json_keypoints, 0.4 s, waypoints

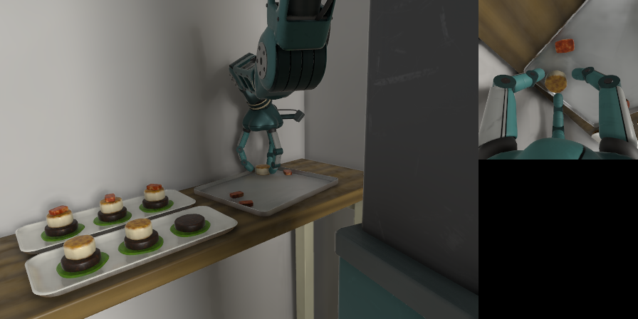R 536 -117 29, 0 0 -100, -63 78 0, 52, tips 0 -35 153, 30 17 153, -30 17 152. Base. Camera -237 245 255, 91 -35 -24, -37 -93 -5
{"arm": {"points": [536.0, -117.0, 148.5, 558.6, -145.0, 28.5, 513.1, -88.7, 28.6], "thumb": [0.0, -34.6, 152.6], "index": [29.9, 17.2, 152.7], "middle": [-29.8, 17.2, 152.3]}, "base": [0.0, 0.0, 0.000]}

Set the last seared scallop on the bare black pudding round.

{"arm": {"points": [535.5, -117.0, 143.6, 558.2, -145.1, 23.6, 512.6, -88.7, 23.6], "thumb": [0.0, -34.7, 152.6], "index": [30.2, 17.0, 152.6], "middle": [-29.2, 17.0, 152.3]}, "base": [-0.1, 0.0, 0.000]}
